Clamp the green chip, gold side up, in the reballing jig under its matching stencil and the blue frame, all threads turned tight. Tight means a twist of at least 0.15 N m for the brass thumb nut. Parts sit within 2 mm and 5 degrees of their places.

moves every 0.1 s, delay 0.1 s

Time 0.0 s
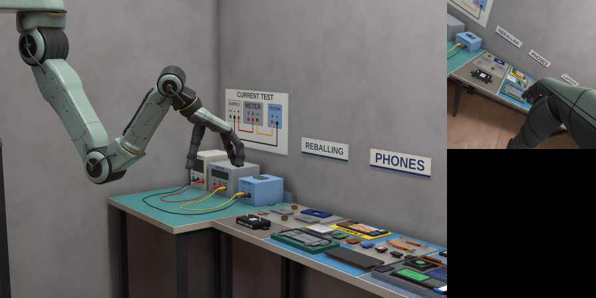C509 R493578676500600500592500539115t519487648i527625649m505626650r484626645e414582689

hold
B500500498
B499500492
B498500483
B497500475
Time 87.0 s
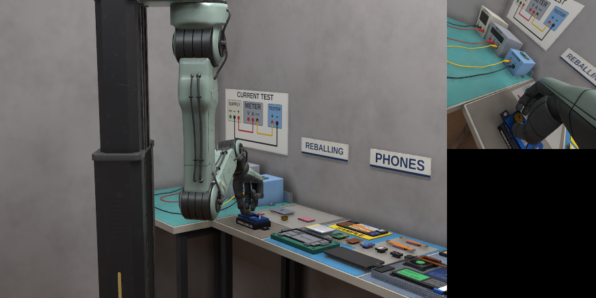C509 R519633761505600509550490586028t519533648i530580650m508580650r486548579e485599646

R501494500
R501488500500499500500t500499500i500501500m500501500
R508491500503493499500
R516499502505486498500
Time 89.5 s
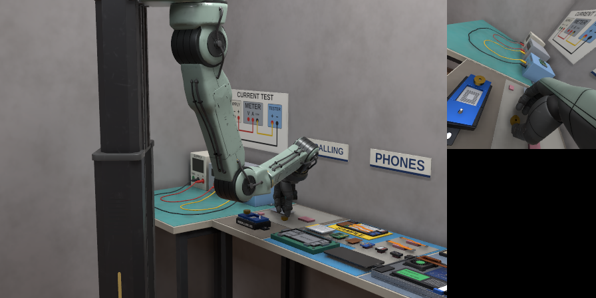C509 R552637767499600502474497596030t519532649i530581650m508581650r486548579e508593674

R500509500
R500507500
R500504500
R500502500
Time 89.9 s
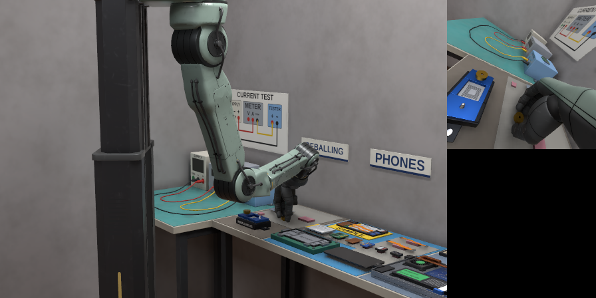C509 R552641767499600502474497596030t519531649i530581650m508581650r486548579e508593674

hold
hold
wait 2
Rt500504500i500497500m500496500
Rt500505500i500496500m500494500
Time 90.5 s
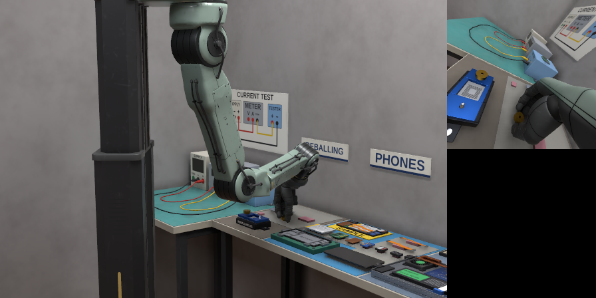C509 R552641767499600502474498596030t519532649i530580650m508581650r486548579e508593674

Rt500505500i500496500m500494500
Rt500505500i500496500m500494500
Rt500505500i500496501m500494500
Rt500506499i500496500m500494499
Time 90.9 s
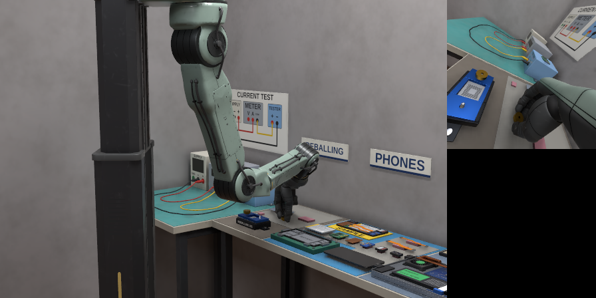C509 R552641766499600502474498596020t519535649i530575650m508573650r486548579e508593674

Rt500501499i500494500m500500499
Rt500503499i500498499m500498499
Rt500507499i500498499m500496499r500500499
Rt501511498i500497499m500494498r500500496
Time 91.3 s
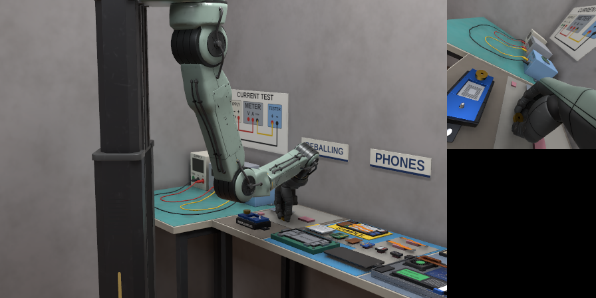C509 R552641767499600502474498596018t519535649i531572650m508572650r486548579e508593674

hold
Ri499496499r500500496
Rr500500497
Rr500500497
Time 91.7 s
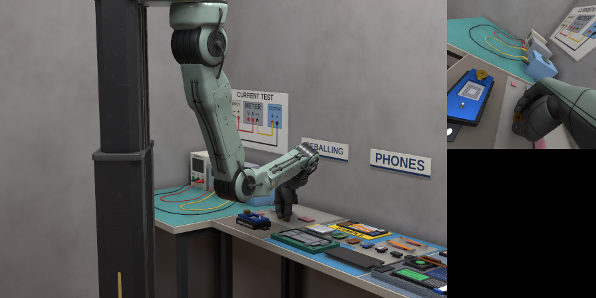C509 R552641766499600502474498596017t520536649i531572650m509571650r486548575e508593674

Rr500501497
R499500500
R499495500r500501497
R498488498500499500500
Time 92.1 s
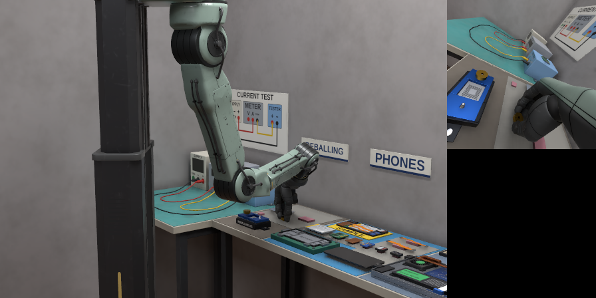C509 R552641766499600502474498596017t520536649i531572650m509571650r486549571e508593674

R495484495500498500500r500501497
R489483490500496500500
R481482484500493500500
R474484478500492500500r500501499
